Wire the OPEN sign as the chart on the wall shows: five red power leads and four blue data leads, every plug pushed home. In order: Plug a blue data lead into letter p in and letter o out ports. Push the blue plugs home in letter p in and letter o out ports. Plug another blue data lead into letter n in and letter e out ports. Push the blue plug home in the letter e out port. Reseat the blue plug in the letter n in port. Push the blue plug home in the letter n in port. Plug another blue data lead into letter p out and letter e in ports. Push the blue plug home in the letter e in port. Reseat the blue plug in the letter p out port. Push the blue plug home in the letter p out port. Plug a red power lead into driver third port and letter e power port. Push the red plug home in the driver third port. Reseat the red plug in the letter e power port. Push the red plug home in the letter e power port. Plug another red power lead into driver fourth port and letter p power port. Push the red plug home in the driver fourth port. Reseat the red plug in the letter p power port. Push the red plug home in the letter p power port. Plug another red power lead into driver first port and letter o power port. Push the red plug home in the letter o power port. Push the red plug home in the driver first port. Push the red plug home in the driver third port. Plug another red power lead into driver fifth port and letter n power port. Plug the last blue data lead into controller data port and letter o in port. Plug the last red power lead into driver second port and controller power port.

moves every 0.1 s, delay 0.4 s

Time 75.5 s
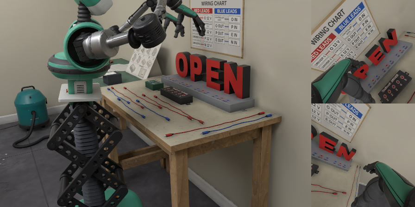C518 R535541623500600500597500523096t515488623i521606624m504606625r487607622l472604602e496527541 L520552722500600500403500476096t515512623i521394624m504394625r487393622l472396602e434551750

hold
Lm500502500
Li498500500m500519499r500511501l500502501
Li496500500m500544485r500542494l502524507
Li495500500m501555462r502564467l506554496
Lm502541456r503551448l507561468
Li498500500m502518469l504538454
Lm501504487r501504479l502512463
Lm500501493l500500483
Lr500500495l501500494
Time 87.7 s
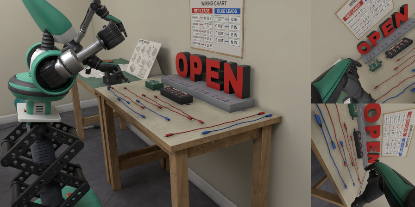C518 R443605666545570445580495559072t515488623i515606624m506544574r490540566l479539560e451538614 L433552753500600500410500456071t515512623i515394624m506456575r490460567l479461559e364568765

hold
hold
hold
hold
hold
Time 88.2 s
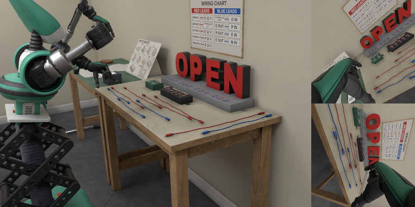C518 R430605670547570447578495562072t515488623i515606624m506544574r490540566l479539560e438538620 L416552757501600500412500453071t515512623i515394624m506456575r490460567l479461559e344568766

hold
hold
L501500500
hold
hold
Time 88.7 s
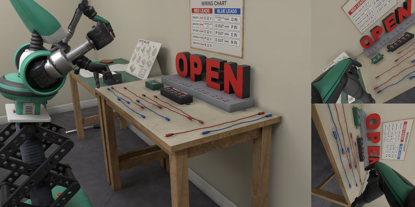C518 R431605670547571447578496562072t515488623i515606624m506544574r490540566l479539560e438538619 L417552757500600500412500453071t515512623i515394624m506456575r490460567l479461559e344568766

R502503504t500505501i500496501e498498503 L498510502503499502500t500495501i500504501e491500502
R505506509t500510501i500490501e495496507 L497522505506498504500t500490501i500510501e482500504
R509507515t500512501i500489501e493494509 L496533510509497505500t500488501i500511501e475500505
R511507519t500513500i500487500e494498511 L495540512512497507500t500487500i500513500e477504504
R512504521t500512500i500487500 L494542513514497508500t500488500i500513500
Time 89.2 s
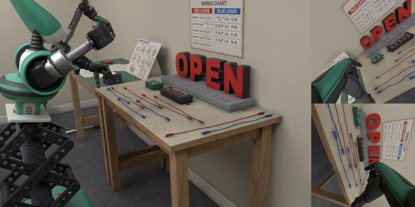C518 R431605670546571447578496562072t515488623i515605624m506544574r490540566l479539560e438538619 L417553757500600500412500453071t515512623i515395624m506456575r490460567l479461559e344568766

R512504520t500513500i500487500 L495542513514497508500t500487500i500513500
R513504520t500514500i500487500 L495543513514496508500t500486500i500513500
R512505521t500512500i500488500 L494543513514496508500t500488500i500513500
R512508520t500510500i500488500 L494544513513496508500t500490500i500512500
R511510519t500509500i500489500 L495545512512497508500t500491500i500510500
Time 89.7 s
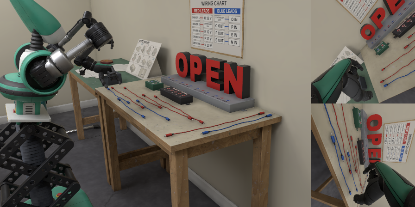C518 R437609680546570446578496562043t515506624i516586625m506544574r490540566l479539560e435537625 L415573764487597521415500448043t515494624i516414625m506456575r490460567l479461559e334570768

R511512518t500509500i500496500 L496546511511497507500t500491500i500504500
R510515517t500503500i499496500 L495547511511497506500t500497500i499504500e497510499
R509518515t500503500 L495547510510497506500t500497500
R508521514t500506498i500492498m500500499r500500499l500500499e500519512 L496546509509498505500t500493498i500508498m500500499r500500499l500499500e501507499
R506525512t500502500i500499500m501500500r500501500e504528510 L497547507508498504500t500498500i500501500m501500500e502514498
